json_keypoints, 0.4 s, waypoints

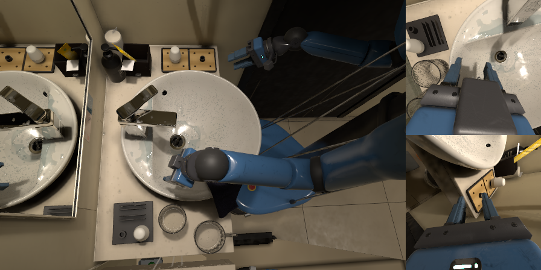R 386 -160 79, 77 26 -59, 60 2 80, 38. L 470 301 136, 43 0 -90, -8 -100 -4, 54. Camera 402 435 909, 2 -32 -95, -96 -28 8
{"right": {"points": [293.5, -190.7, 149.3, 368.1, -160.2, 55.7, 403.2, -159.1, 102.3]}, "left": {"points": [418.3, 300.4, 244.0, 466.7, 263.9, 134.1, 472.5, 337.3, 136.9]}}

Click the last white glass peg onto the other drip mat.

{"right": {"points": [293.7, -190.5, 149.2, 368.3, -160.1, 55.6, 403.5, -158.9, 102.2]}, "left": {"points": [452.0, 459.6, 254.6, 494.6, 427.5, 141.0, 486.7, 500.9, 141.2]}}
